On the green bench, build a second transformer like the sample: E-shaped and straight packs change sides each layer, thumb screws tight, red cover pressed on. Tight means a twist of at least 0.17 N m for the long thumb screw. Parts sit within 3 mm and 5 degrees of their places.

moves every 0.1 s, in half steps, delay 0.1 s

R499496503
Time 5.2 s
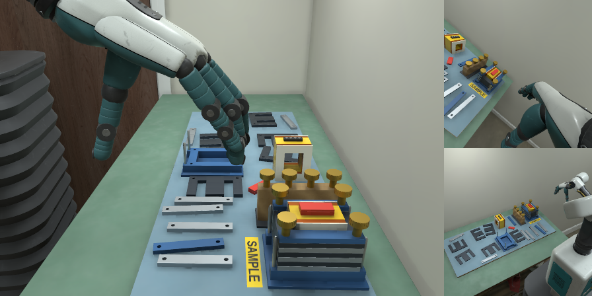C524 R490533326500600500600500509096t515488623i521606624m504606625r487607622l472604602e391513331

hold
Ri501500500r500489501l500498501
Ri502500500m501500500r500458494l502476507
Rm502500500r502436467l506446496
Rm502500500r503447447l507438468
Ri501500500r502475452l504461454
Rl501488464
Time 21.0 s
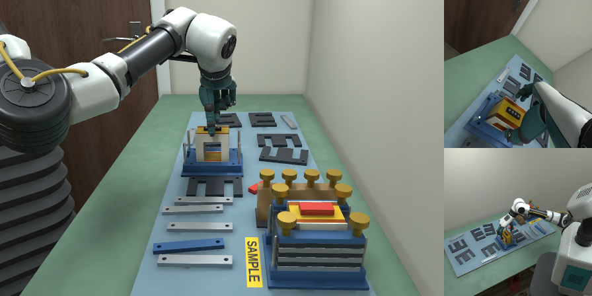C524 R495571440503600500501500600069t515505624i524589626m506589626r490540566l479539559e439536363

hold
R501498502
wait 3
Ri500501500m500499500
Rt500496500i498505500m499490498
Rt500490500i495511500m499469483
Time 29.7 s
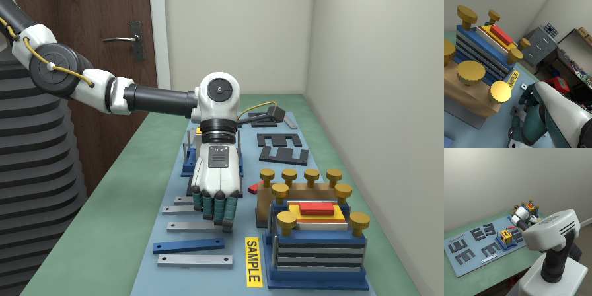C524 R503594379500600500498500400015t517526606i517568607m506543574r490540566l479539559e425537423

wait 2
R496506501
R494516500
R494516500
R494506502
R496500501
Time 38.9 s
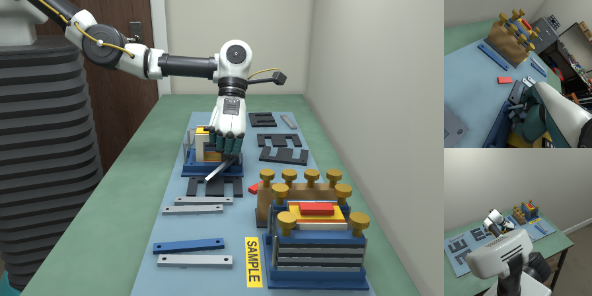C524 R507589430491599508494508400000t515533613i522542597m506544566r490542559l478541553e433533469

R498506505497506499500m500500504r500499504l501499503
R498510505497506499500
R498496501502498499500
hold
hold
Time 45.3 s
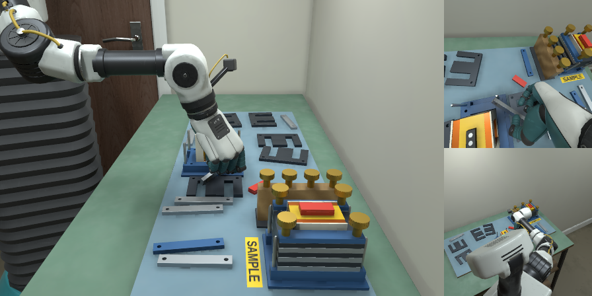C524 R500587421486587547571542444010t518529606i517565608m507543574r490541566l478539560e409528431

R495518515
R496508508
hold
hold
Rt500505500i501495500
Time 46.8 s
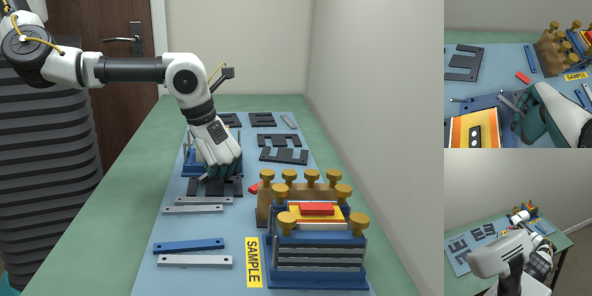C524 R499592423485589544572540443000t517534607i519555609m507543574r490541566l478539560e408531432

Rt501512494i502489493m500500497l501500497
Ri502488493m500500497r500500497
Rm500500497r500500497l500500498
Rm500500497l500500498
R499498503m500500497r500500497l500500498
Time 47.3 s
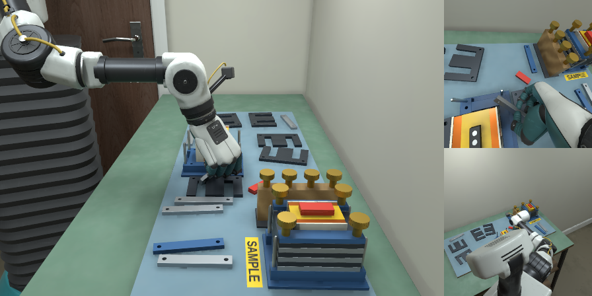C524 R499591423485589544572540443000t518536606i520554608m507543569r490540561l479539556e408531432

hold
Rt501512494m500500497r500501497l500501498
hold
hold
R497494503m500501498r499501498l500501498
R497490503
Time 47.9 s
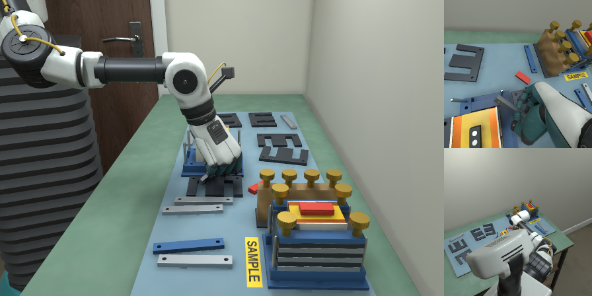C524 R499591423485589544572540443000t518536606i520554608m507543565r490541558l479540553e408531432

R497486503
R497482503
R495466504
R493450505
R494440502
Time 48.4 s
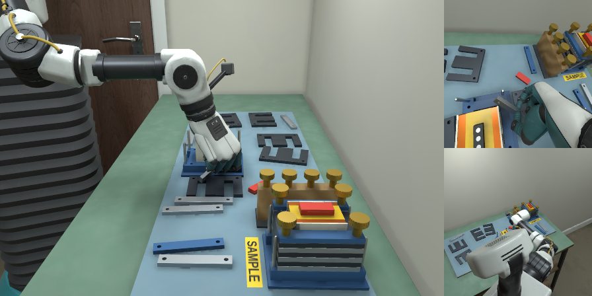C524 R499589424485588544572540443000t518536606i520554608m507544563r490542556l478541551e407530430

R493442505
R497460503
R497482503
hold
hold
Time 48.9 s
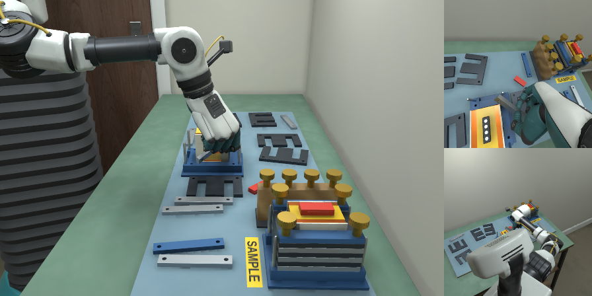C524 R498579424485589544572540443000t518536606i520554608m507544563r490542556l478541551e405524425

hold
hold
hold
R493482488497506503500t502511494i501488492m500501499r500501499
R491472469493512509500
R485482442488518515500
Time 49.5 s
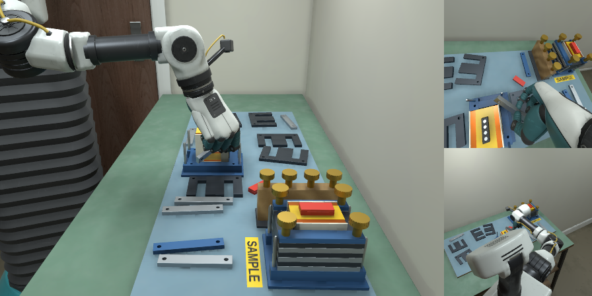C524 R498577422485589543570541441000t517536606i520554608m507545563r490542556l478541551e405524425

R482508428487522517500
R484538440489522517500
R491554465492518513500
R496542489495510508500
R498516501
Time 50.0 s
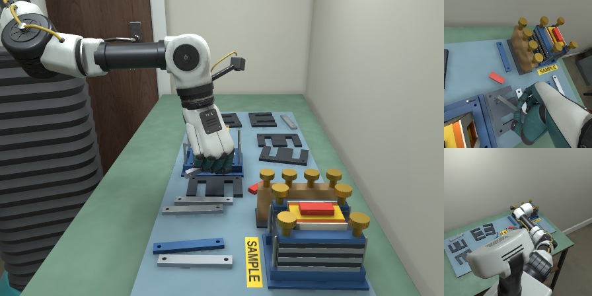C524 R495584409480590540553544428000t517536606i519554609m507545563r490543556l478541551e411526430

R497498503
hold
hold
hold
hold
B499496505
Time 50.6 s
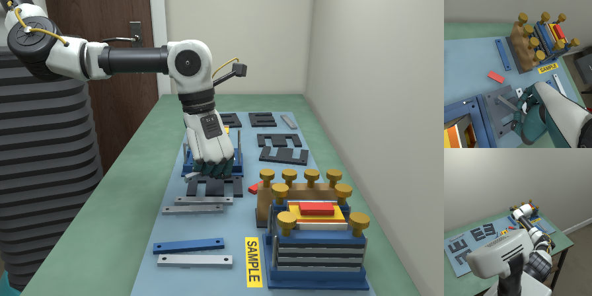C524 R495585409480590539553543427000t517536606i519554609m507545563r490543556l478541551e413527432

B497489514
B495482523
B494475531
B493469539
B492465545
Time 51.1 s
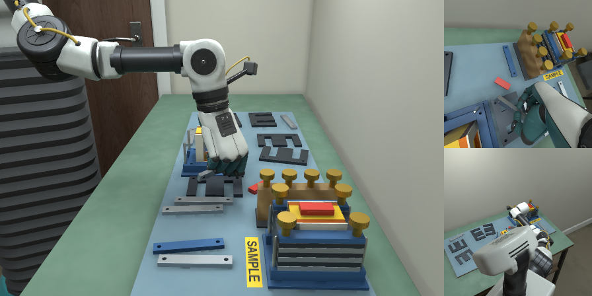C524 R503585411477590537557543430000t517536606i519554609m507545563r490543556l478541551e419527429

B491463547
B491462548
B491463547
B492466543
B493470538
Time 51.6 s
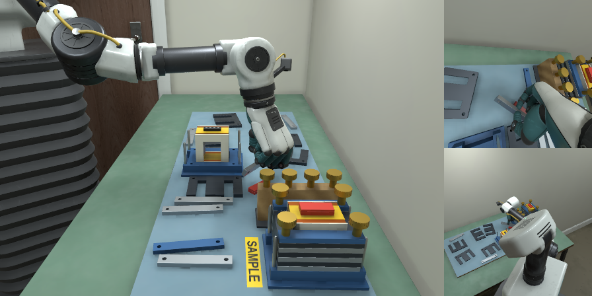C524 R526585420471590532569543442000t517536606i519554609m507545563r490543556l478541551e442527421

B494475532
B495482523
B497489514
hold
hold
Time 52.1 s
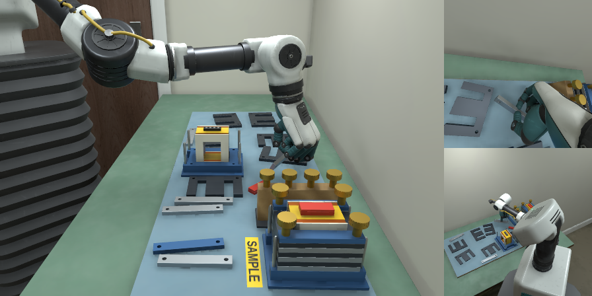C524 R536585425468590530574543449000t517536606i519554609m507545563r490543556l478541551e450527419

hold
hold
hold
hold
hold
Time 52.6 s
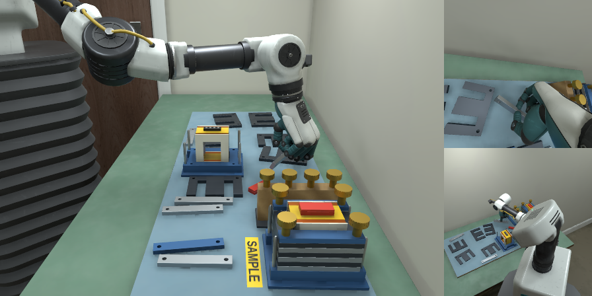C524 R536585426468590530574543449000t517536606i519554609m507545563r490543556l478541551e450527420

Rt503511494i502487491
hold
hold
hold
R500510487497506503500
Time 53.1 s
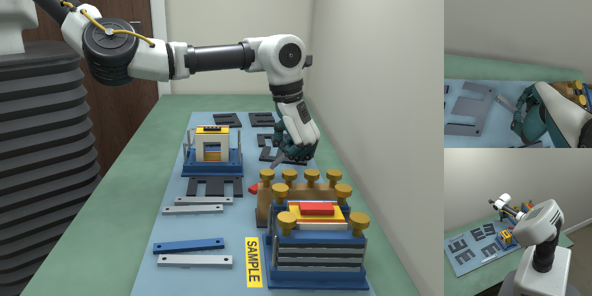C524 R536585426468590530574543449000t518536606i520554608m507545563r490543556l478541551e450527420

R501524474493510505500
R501530474494510506500
R500524481495508504500
R498512490
hold
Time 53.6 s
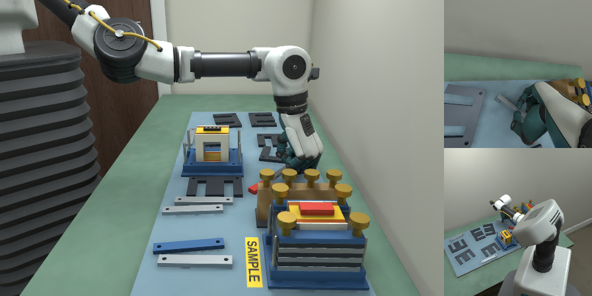C524 R537591421466590529569544443000t518536606i520554608m507545563r490543556l478541551e454528426

hold
hold
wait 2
R494494502
hold
hold
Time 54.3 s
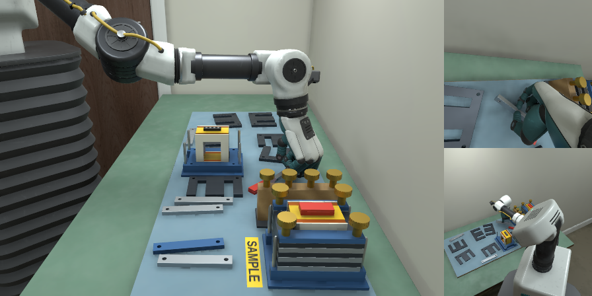C524 R537592421467590528569544442000t518536606i520554608m507545563r490543556l478541551e454528427

hold
R496496501
R496500501
R496504501
R496506501
R496506499
R496506499
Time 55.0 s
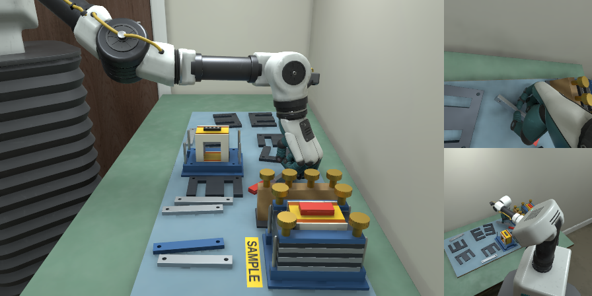C524 R536594421466590528569544442000t518536606i520554608m507545563r490543556l478541551e454528428

R496506501
R496506501
R494506502
hold
R496494501
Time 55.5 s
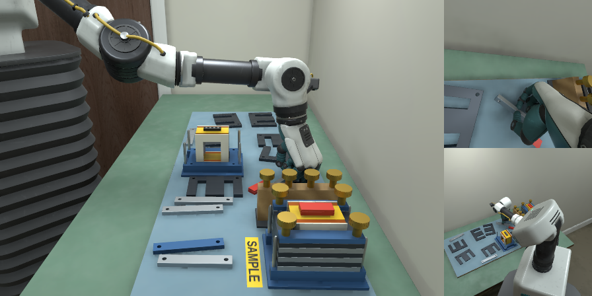C524 R537596421467590528569544442000t518536606i520554608m507545563r490543556l478541551e454529429

hold
R496494501
hold
hold
hold
R497494499t502510496i501489493
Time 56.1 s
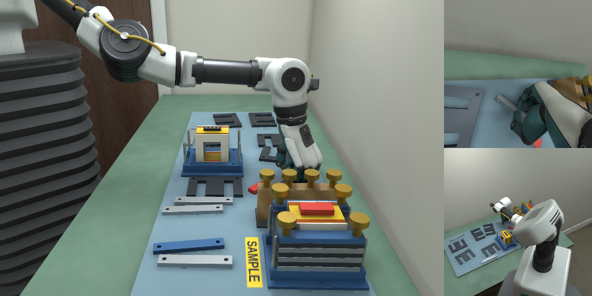C524 R537596421467590528569544442000t518536606i520554608m507545563r490543556l478541551e454529429

R499492496t501504498i500495497
R502490495t500499500i500501500
R506488494t500497500i499503500
R507488491t500495501i500505500
R507488491t499488500i499514499m500499504r500500503l500500502
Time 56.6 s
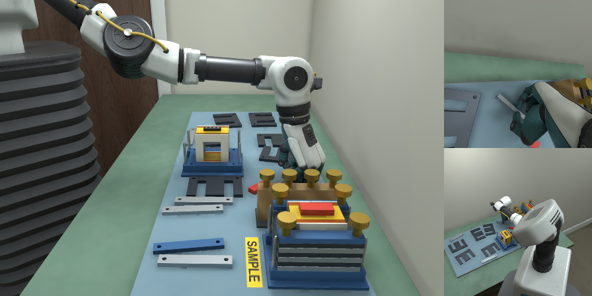C524 R538595419467590528569544442001t519534606i520556608m507545563r490543556l478541551e456527431

R504486494t499492500i498512499m500498507r500499503l500499503
R501482497m500499508r500498507l501498506
R499478496m500499507r500499504
R497474499i499500500m500500505l500500503
Rr500500502l500500502
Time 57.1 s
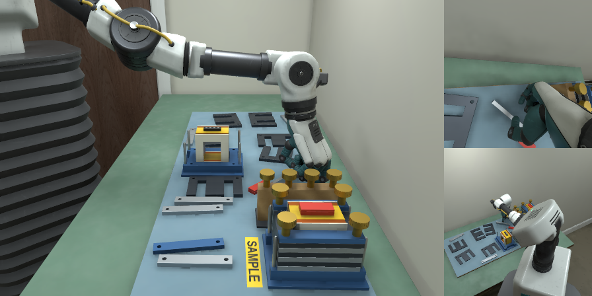C524 R540592418467590528569544442015t518525606i518569607m507543572r490541562l479539557e459524433

Rr500500502l500500502
R494494500
Rr500500502
Rl501500501
hold
Rr500499501
hold
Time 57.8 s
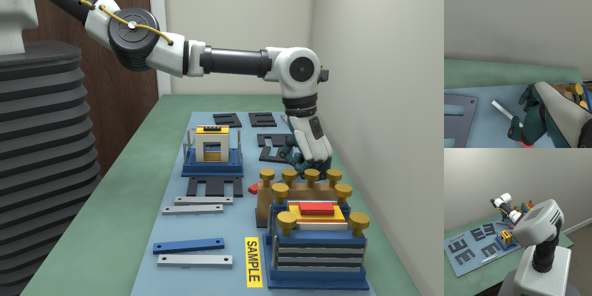C524 R540591418467590528569544442015t518525606i517568607m507543574r490540566l479539560e459524432

hold
R494494500491502493500
R494494502483506483500
R491494503478508476500
R491492503478508476500
R493492505478508476500
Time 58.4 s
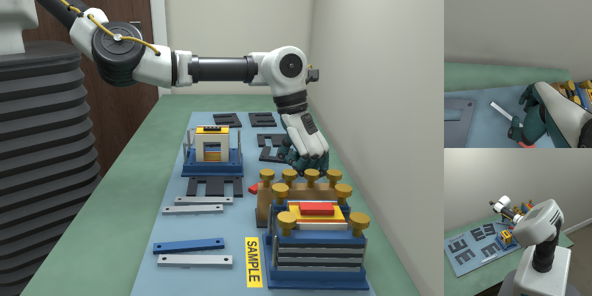C524 R540590417478596519571529435015t518525606i517568607m507543574r490540566l479539560e452529425

R496494506478508476500
R494496506478508476500
R493498505479506478500
R495504504486504484500
R496510501
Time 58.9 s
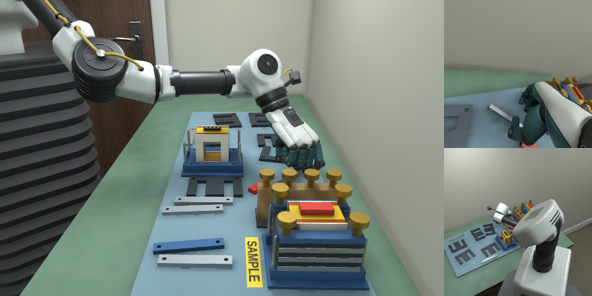C524 R540590418498600501570502428015t518525606i517568607m507543574r490540566l479539560e443536421

R498508501
R498504501
hold
hold
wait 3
R500496500
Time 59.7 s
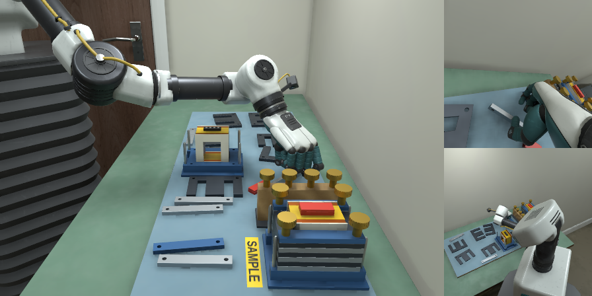C524 R540592418500600500569500428015t518525606i517568607m507543574r490540566l479539560e442538422

hold
hold
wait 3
R498498501
hold
R500500500
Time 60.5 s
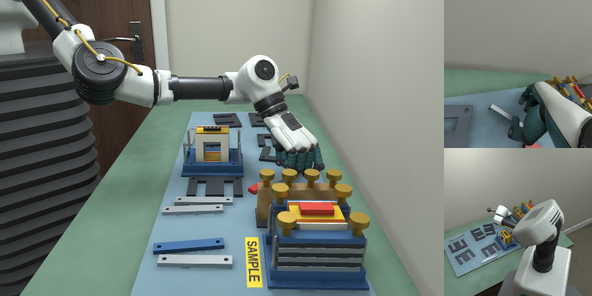C524 R540593417500600500569500428015t518525606i517568607m507543574r490540566l479539560e442538422

R501498497
R504498494
R505498492
R505498492
R505500492
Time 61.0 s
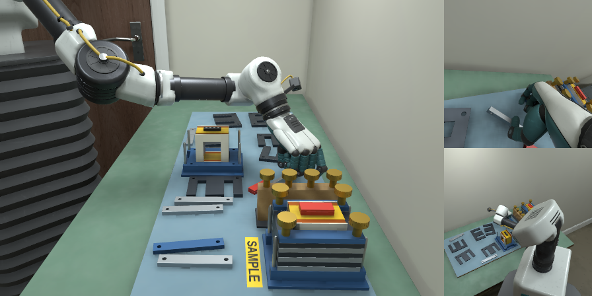C524 R541593416499600500569501428015t518525606i517568607m507543574r490540566l479539560e443538423

R504498494
hold
hold
hold
R499488498
R504482499
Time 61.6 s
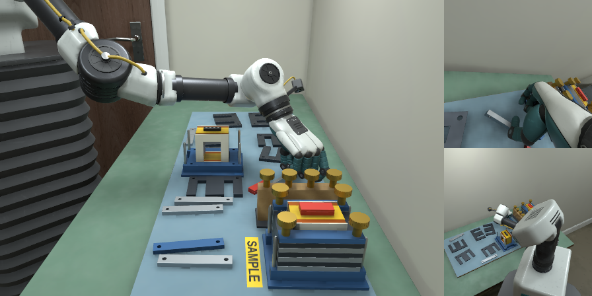C524 R543593415500600500569500428015t518525606i517568607m507543574r490540566l479539560e444537424

R505484509
R506494523
R505500532499500498500
R508500533
R506502530
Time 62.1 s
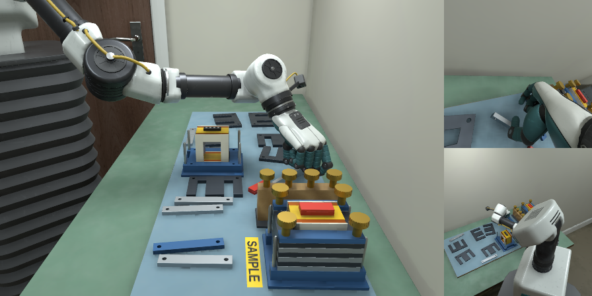C524 R545592419500600500569500428015t518525606i517568607m507543574r490540566l479539560e446537427

R510502528
R510502528
R510500526
R505498519
hold
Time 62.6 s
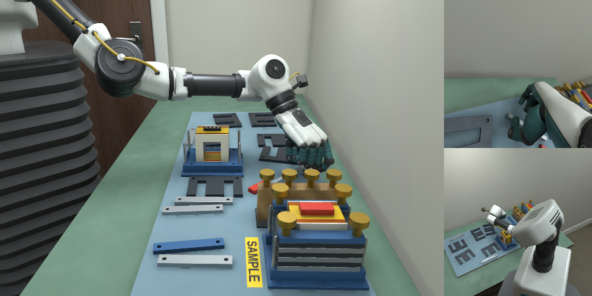C524 R548593426500600500569500428015t518525606i517568607m507543574r490540566l479539560e449538436

R496496501
hold
hold
hold
hold
R487492500
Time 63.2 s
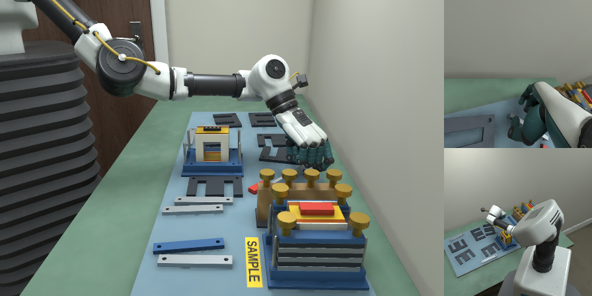C524 R548593426500600500569500428015t518525606i517568607m507543574r490540566l479539560e449538436

R476490498
R469492490
R468494482501498502500
R468496476
R470498477500500500500
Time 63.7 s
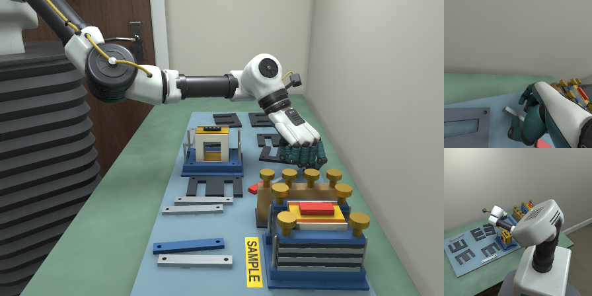C524 R543593424500600500570500428015t518525606i517568607m507543574r490540566l479539560e444540430

R476502481
R484504486
R496504489
R505500490
R509498490
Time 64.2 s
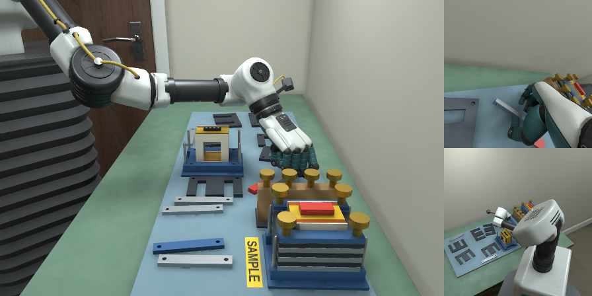C524 R538594420500600500570500428015t518525606i517568607m507543574r490540566l479539560e440539422

R509496488
R509496488
R509496488
hold
R502494499
